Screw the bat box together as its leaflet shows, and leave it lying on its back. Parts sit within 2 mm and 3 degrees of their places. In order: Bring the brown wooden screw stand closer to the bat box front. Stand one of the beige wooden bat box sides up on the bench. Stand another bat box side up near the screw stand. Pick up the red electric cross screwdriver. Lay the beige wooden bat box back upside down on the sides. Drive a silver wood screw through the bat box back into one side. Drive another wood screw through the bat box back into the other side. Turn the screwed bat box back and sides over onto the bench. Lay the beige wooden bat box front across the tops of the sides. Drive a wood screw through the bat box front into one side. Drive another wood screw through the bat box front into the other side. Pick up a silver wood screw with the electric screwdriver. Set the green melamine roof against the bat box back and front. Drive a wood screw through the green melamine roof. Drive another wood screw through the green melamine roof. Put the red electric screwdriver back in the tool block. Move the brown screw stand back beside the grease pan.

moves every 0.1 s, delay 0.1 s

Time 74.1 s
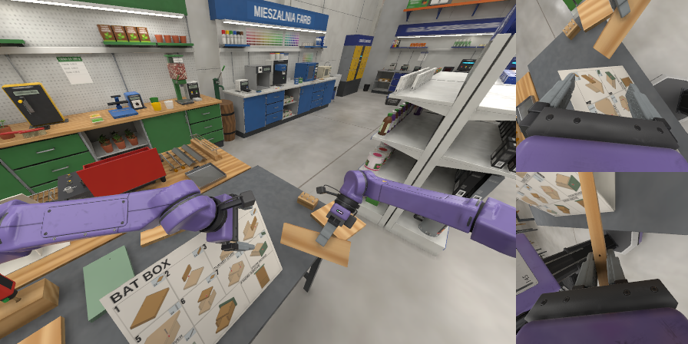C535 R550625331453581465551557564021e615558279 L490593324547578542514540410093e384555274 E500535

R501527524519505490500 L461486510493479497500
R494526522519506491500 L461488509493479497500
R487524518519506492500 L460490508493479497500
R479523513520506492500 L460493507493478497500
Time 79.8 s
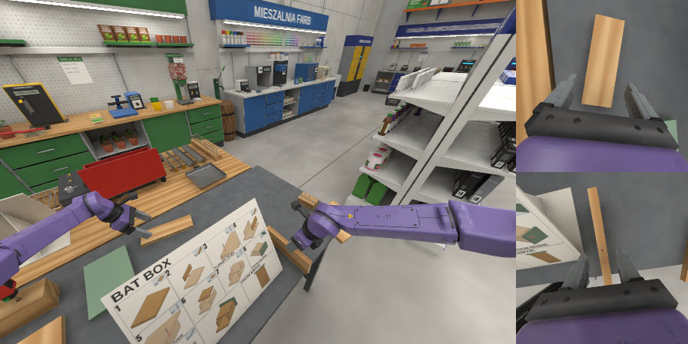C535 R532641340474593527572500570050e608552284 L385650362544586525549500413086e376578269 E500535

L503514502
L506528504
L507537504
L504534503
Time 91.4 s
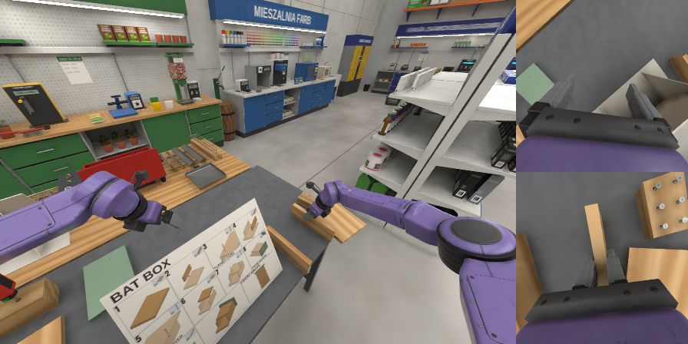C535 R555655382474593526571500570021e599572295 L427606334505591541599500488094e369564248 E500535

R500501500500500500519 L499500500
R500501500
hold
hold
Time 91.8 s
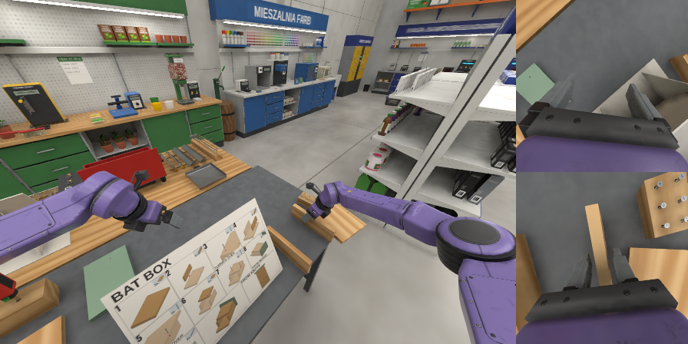C535 R555655382474593526571500570040e600573295 L427606335505591542599500488094e370564248 E500535

hold
hold
R501486499
R502472498500500500510
R502460498
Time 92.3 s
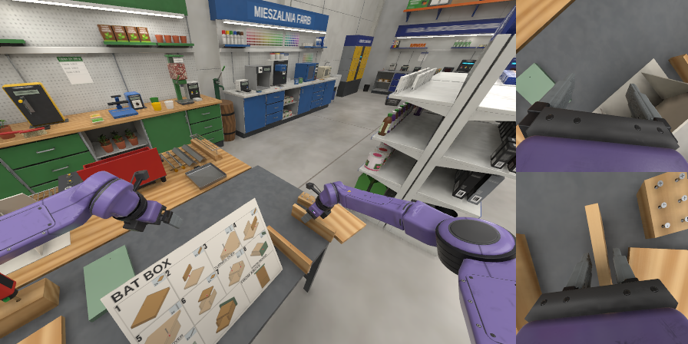C535 R555653381474593526571500570040e601571294 L427606334505591541599500488094e370564248 E500535

R501461497
R501473499
R501487500
hold
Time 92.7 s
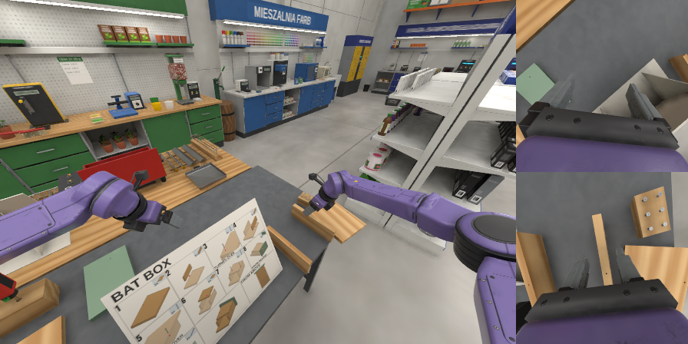C535 R555641381474593527571500570050e602566293 L427606335505591542599500488094e370564248 E500535

hold
R500500500
hold
hold
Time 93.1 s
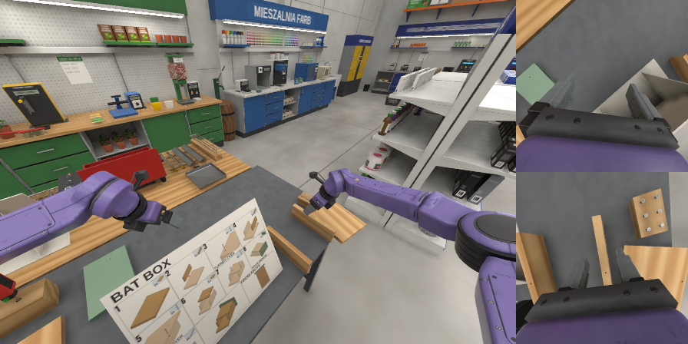C535 R555640381474593526571500570050e602566293 L427606335505591542599500488094e369564248 E500535

hold
R500481500
R500465500
R500464500
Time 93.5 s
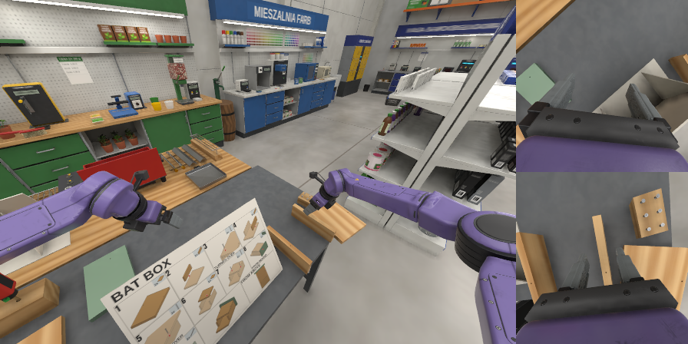C535 R555637381474593526571500570050e603563292 L427606334505591541599500488094e369564248 E500535

hold
hold
hold
hold
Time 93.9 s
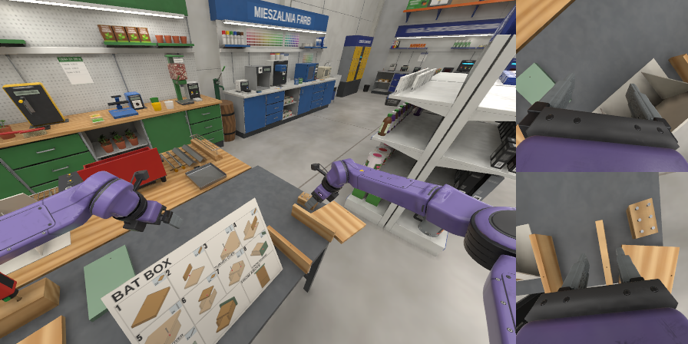C535 R556630381474593526571500570050e603561291 L427606335505591542599500488094e370564248 E500535

hold
hold
R499499499
R499499499
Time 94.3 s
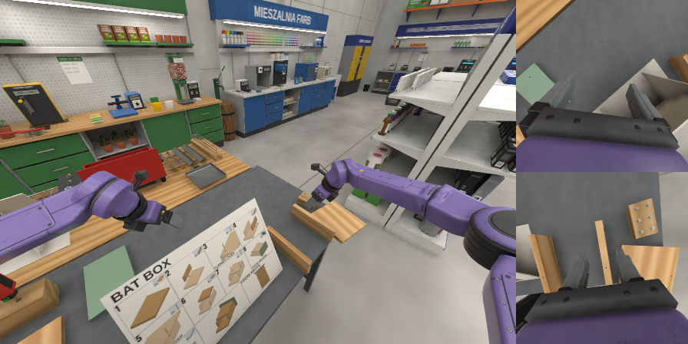C535 R555631381474593526571500570050e603561291 L427606335505591542599500488094e370564248 E500535

hold
hold
hold
B502500500
B505500500
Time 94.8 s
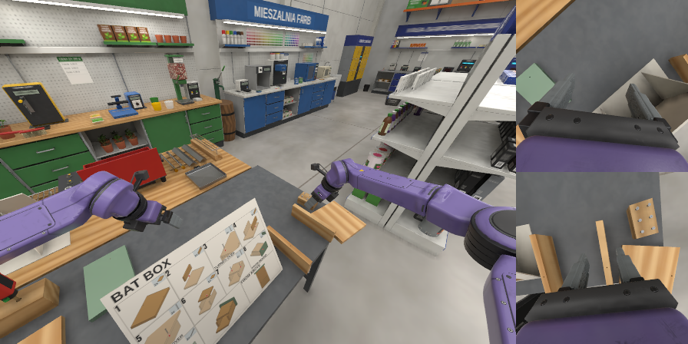C535 R555630381474593526571500570050e603561291 L427606335505591542599500488094e370564248 E500535

B506500500
B504500502
B501500507
B500500516
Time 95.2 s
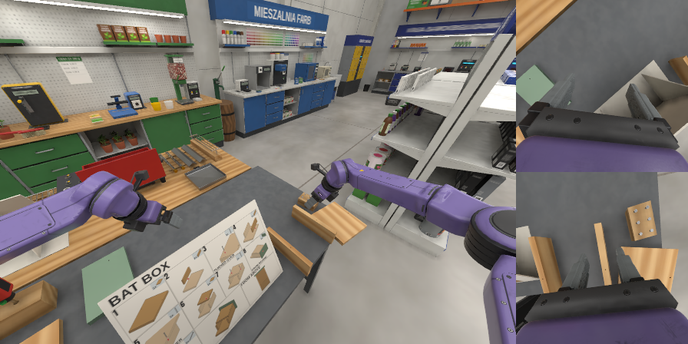C535 R555631380474593526571500570050e603561291 L427607334505591541599500488094e369564247 E500535

B500500526
R498499500 B500500536
L498501500 B500500546
B500500555
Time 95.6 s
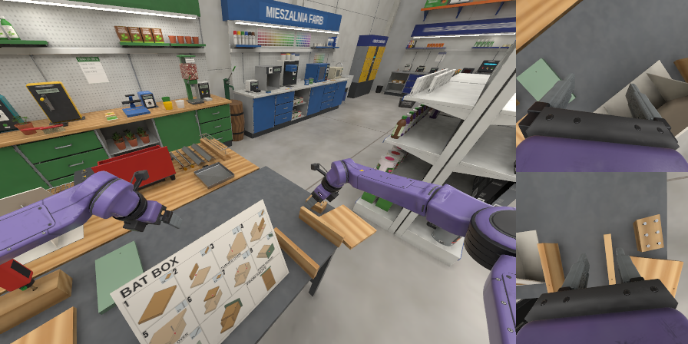C535 R555630381474593526571500570050e601561293 L426606335505591542599500488094e369564246 E500535

R498500500 B500500563
R498499499 L499499499 B500500569
L499499499 B500500576
B500500581
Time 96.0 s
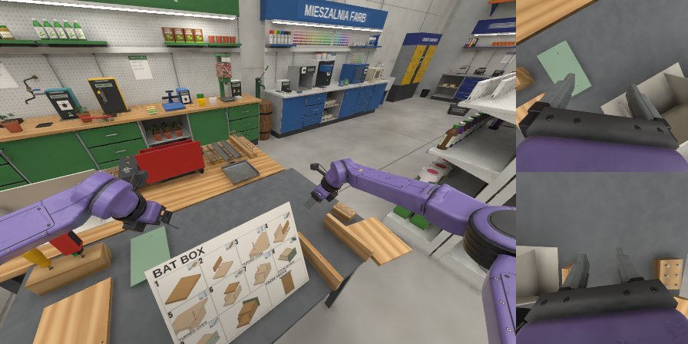C535 R555630381474593526571500570050e600561294 L426606334505591542599500488094e368564244 E500535

B500500584
L499500499 B500500586
B500500588
R499499499 B500500589
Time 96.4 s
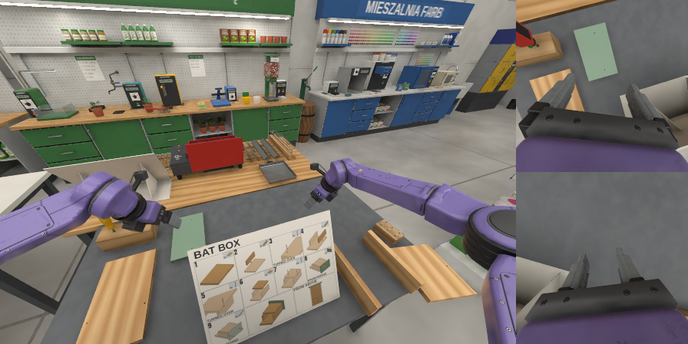C535 R555631381474593526571500570050e600561294 L426606334505591541599500488094e368564243 E500535

B500500587
B500500584
R501500500 B500500580
B500500576
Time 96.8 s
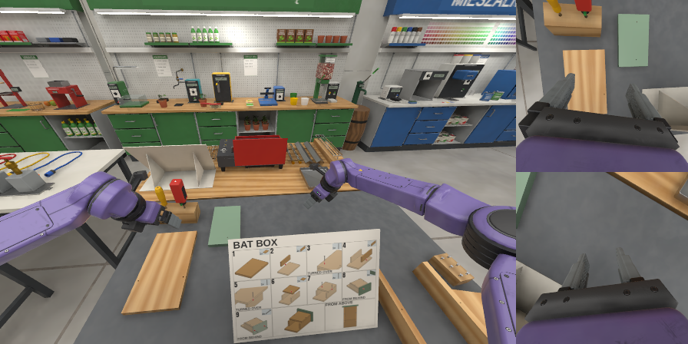C535 R554630381474593526571500570050e600561294 L426606334505591542599500488094e369564244 E500535

B500500570
L501500500 B500500563
B500500554
B500500545
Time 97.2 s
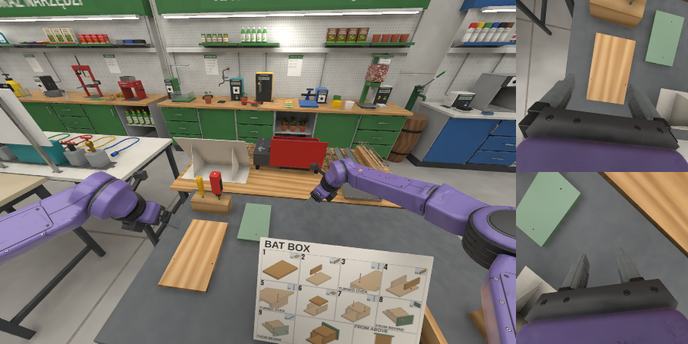C535 R555630381474593526571500570050e601561293 L426606334505591542599500488094e369564245 E500535

R502500499 L502499500 B500500536
B500500526
B500500516
R502500500 L502500501
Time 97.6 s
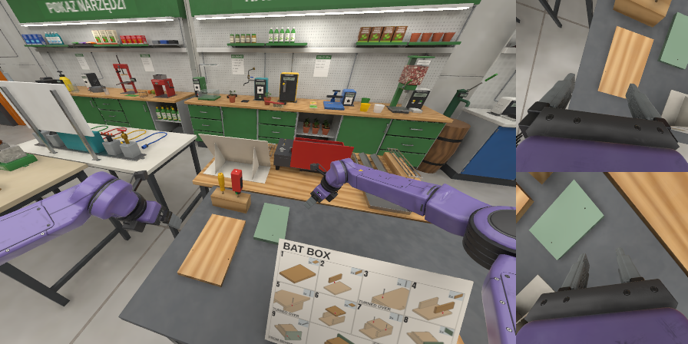C535 R555630381474593526571500570050e603561292 L426606334505591542599500488094e369564247 E500535

R502500500
L501500501
hold
hold
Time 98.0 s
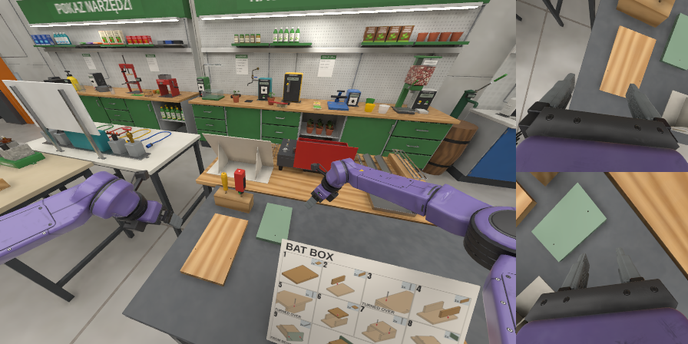C535 R555630381474593526571500570050e603561291 L427606335505591541599500488094e369564248 E500535

hold
L508512517503498506500
L517525535505496512500
L526535549506496514500
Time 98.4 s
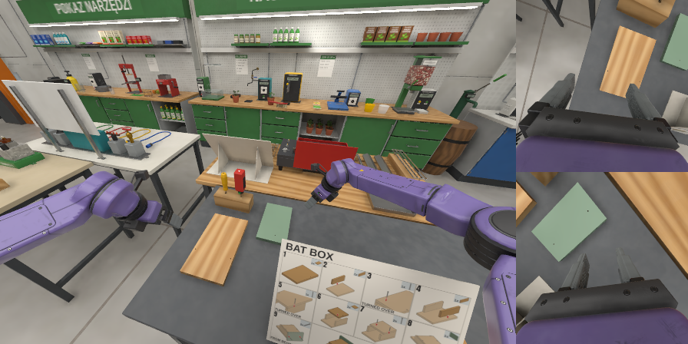C535 R555630381474593526571500570050e603561292 L428608338501590543599504490094e373559255 E500535

L530535552507498511496
L532534550507500507500
L533534548506502503500
L533535547505504500500
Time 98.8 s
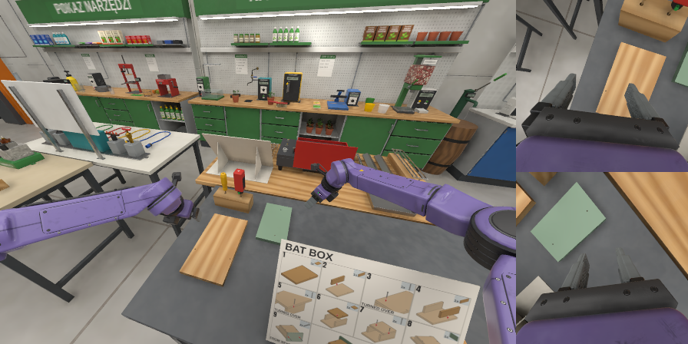C535 R555631381474593526571500570050e602561291 L437621355488586549598518493090e386553275 E500535

L534536547505505497500
L535537547504506495500
L536539546504507493500
L536539545503508492500
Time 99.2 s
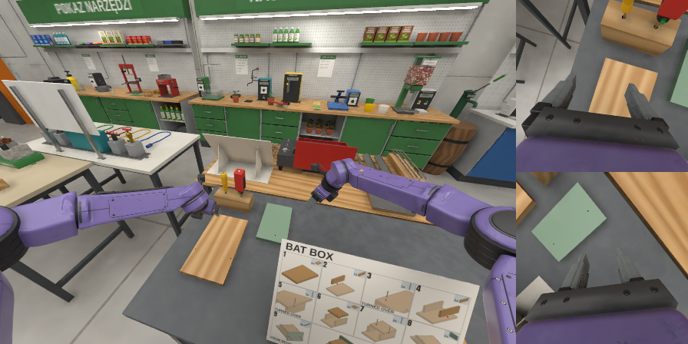C535 R555630381474593526571500570050e603561291 L450634372493584553598515488090e398560289 E500535

L535540544503508490500
L534540543502508490500
L531539540502508490500
L522527528502506493500
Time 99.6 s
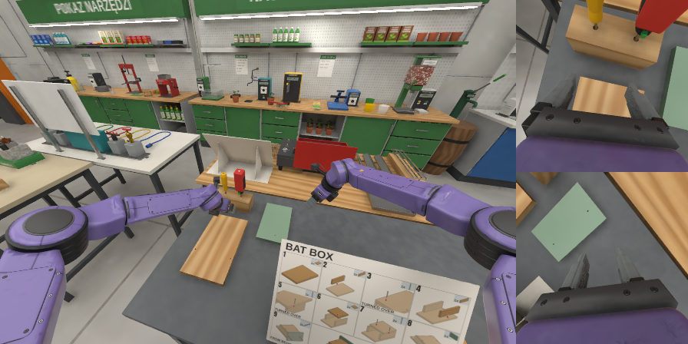C535 R555630381474593526571500570050e603561291 L462648388508583555598505479090e410573298 E500535

L511514514
L503503504501501498500
hold
hold
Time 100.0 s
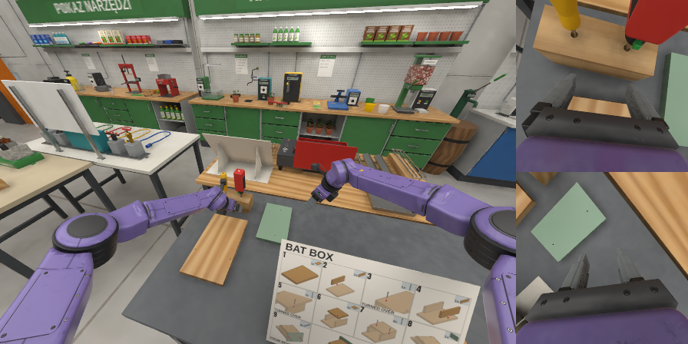C535 R555630381474593526571500570050e603561291 L466654394514582555597500475090e413578300 E500535

hold
hold
L499509500
L499517499
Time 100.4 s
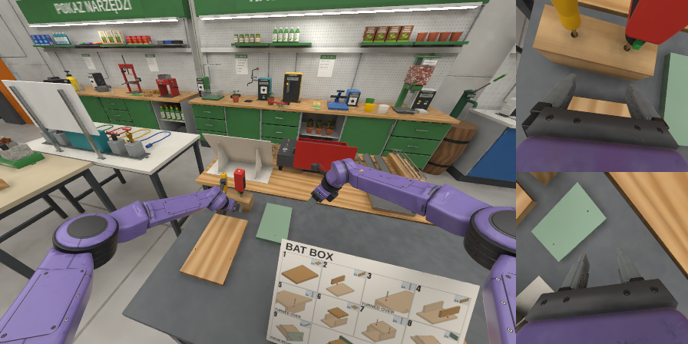C535 R555631381474593526571500570050e603561291 L466654394514582555597500475090e413578300 E500535

L499524498
L500522497
L497515488
L494506478501499500500
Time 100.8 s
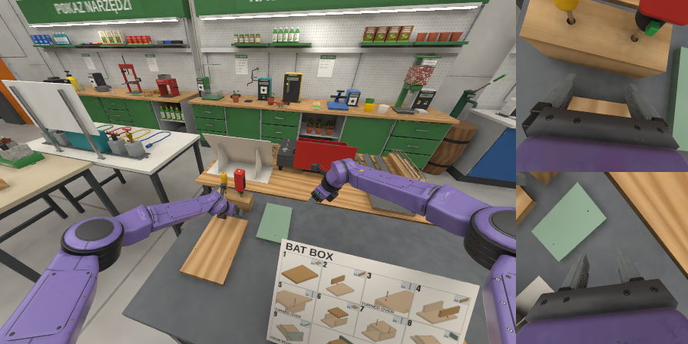C535 R555630381474593526571500570050e603561291 L466661393514582555597500475090e414582300 E500535

L489501464501498500500
L487501455500496500500
L486502449499496500500
L486502449499496500500
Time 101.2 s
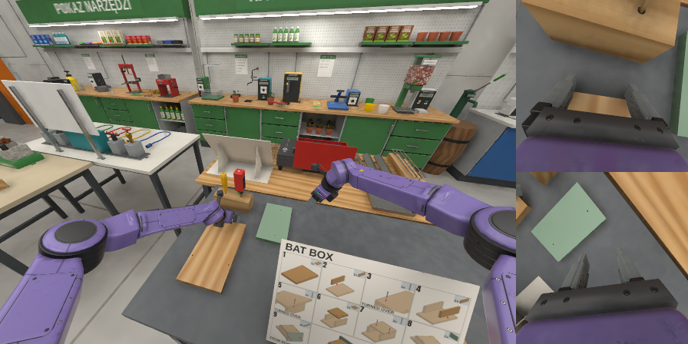C535 R555630381474593526571500570050e603561291 L463662381512581557598500478090e403578295 E500535

L487502448499496500500
L488503447499495500500e470499479
L491504446498497500500
L495504445498500500500
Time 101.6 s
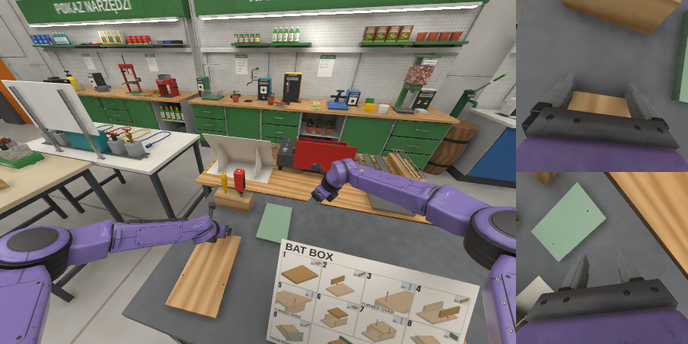C535 R555631381474593526571500570050e603561291 L458661363510581558599500483090e392576287 E500535

L499504446499503500500
L502504446499505500500
L503505445499506500500
L503504449498505500500
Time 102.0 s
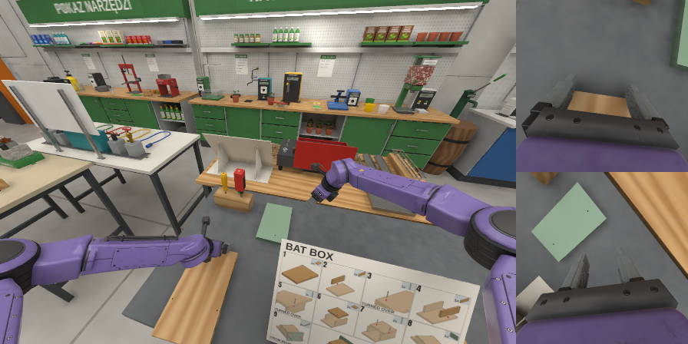C535 R555630381474593526571500570050e603561291 L459661345512581558598500479090e385576280 E500535

L502504464498504500500
L500503480
hold
L499503498
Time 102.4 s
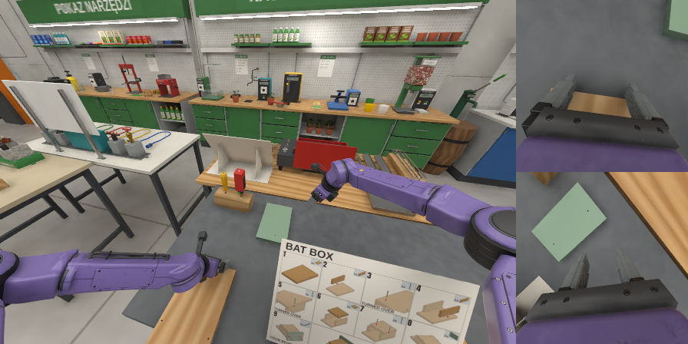C535 R555630381474593526571500570050e603561291 L460661334515581556597500475090e382576277 E500535

hold
hold
L500485501
L501471504
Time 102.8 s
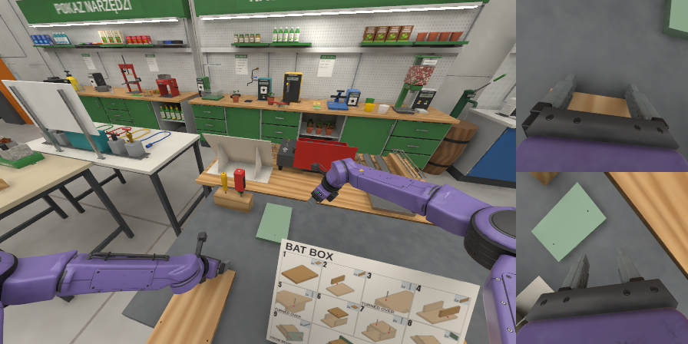C535 R555630381474593526571500570050e603561291 L459661333515582556597500475090e382576277 E500535

L501469505
L501484503
hold
L500499501
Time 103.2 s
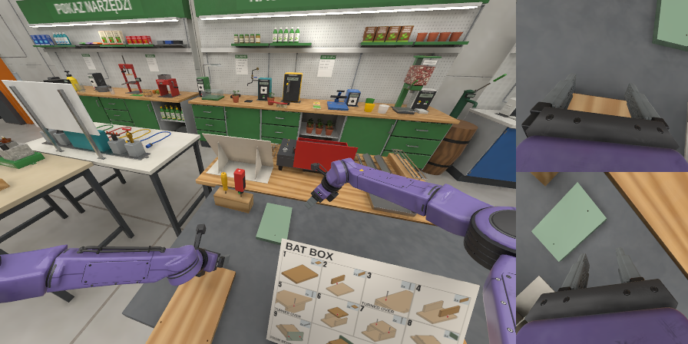C535 R555630381474593526571500570050e603561291 L460653335515582556597500475090e381572276 E500535

hold
hold
hold
R518493490499495498500 L501481499
R536486481499490496500 L501465499500499501500
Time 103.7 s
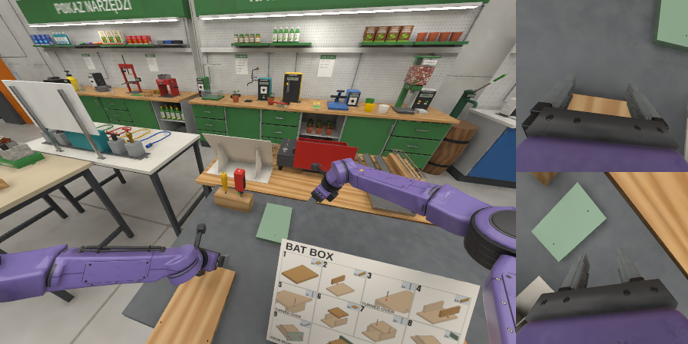C535 R555630381474593526571500570050e603561291 L460653335515582556597500475090e381571276 E500535

R551479474498486494500 L501465499
R554478472498484494516
R554478473498484493500 L501495499
R553480474498484493500
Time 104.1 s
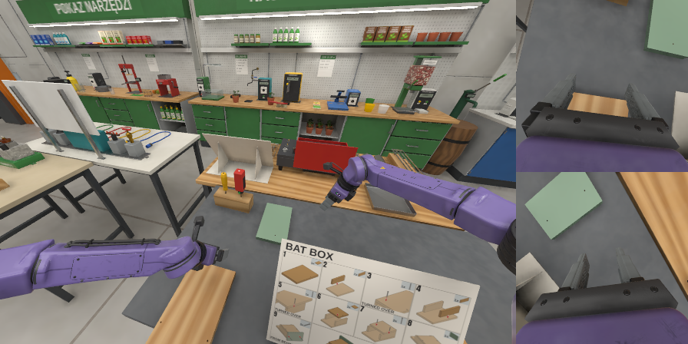C535 R572623373476595521558497581066e613558282 L460643335514582556597501476090e380568274 E500535

R552480474497485493500
R553479473497485493500
R553478472497485493500
R554478472497485493500
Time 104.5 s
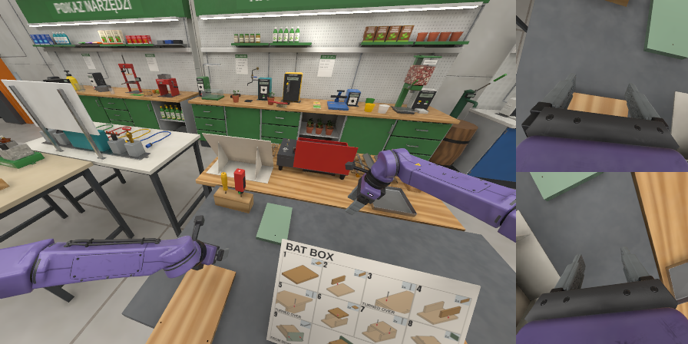C535 R591616363481597515542494591066e620555272 L460643334514582556597500476090e381567274 E500535

R553479473497485493500
R553479474497485493500
R553479474497484493500
R554479473497484493500
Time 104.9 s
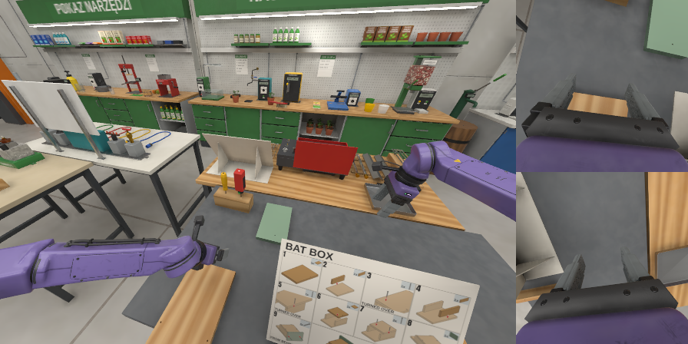C535 R610608354487599509524494597066e624554264 L460643334514582556597500476090e380567274 E500535

R554479473497484494500 L500500500
R551480474497486494500
R535486482498490495500
R517493491
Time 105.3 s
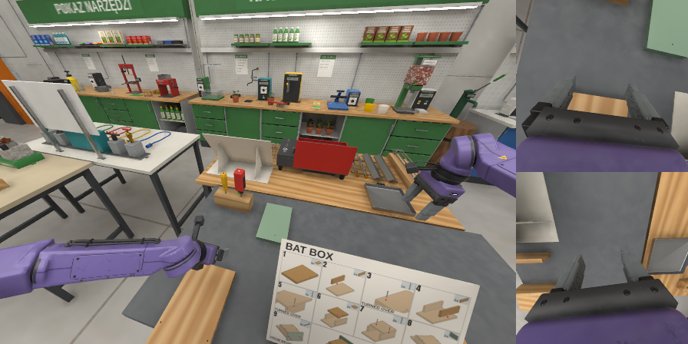C535 R628601345492600505505495600066e626553258 L460643335514582556597500476090e380567274 E500535

R504498498
hold
hold
hold
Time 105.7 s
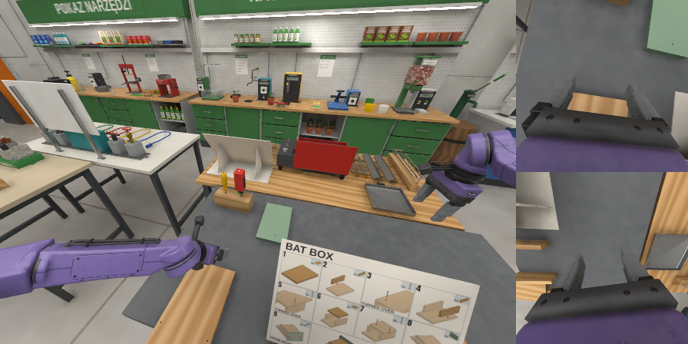C535 R631600344494600504502496600066e626553258 L460643335514582556597500476090e381567274 E500535

hold
R501500500
hold
hold
hold
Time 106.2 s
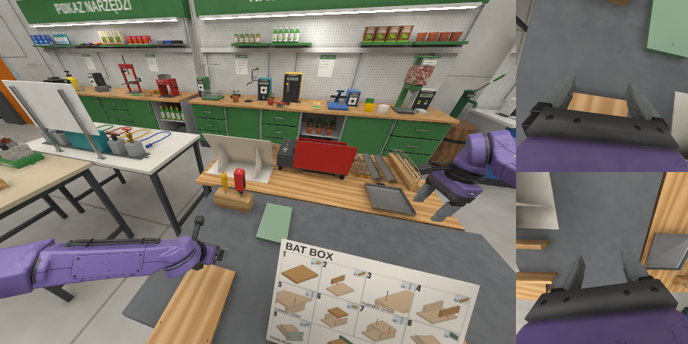C535 R631600344494600504502496600066e626553258 L460643335514582556597500476090e381567274 E500535

B500500501
B500500505
R500500500 B500500513
B500500524
R499500501 L498500500 B500500534
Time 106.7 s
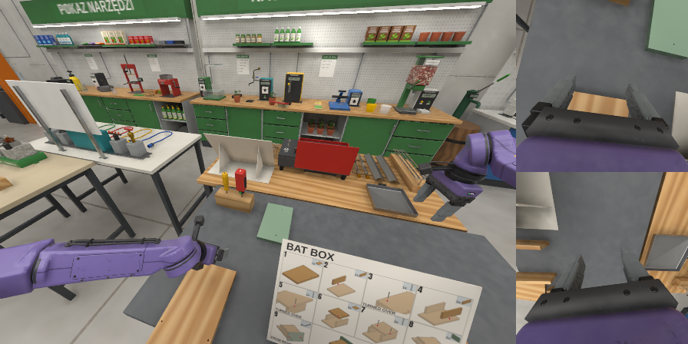C535 R631600344494600504502496600066e625553260 L460643335513582556597501476090e380567273 E500535

R498500501 B500500543
B500500551
R498499501 L499500499 B500500560
B500500567
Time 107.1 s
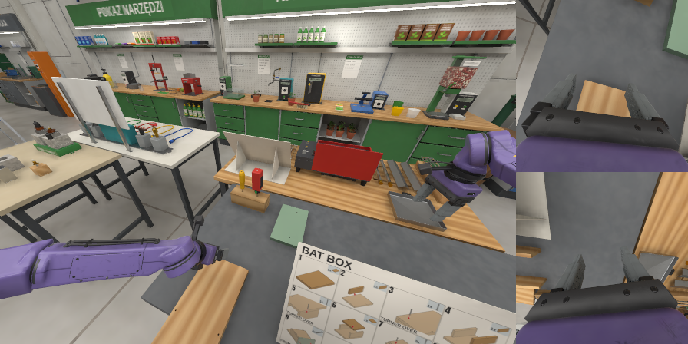C535 R631600344494600504502496600066e625553261 L460643335514582556597500476090e379567271 E500535

B500500573
R499500500 B500500578
R499500500 L499500500 B500500583
B500500586
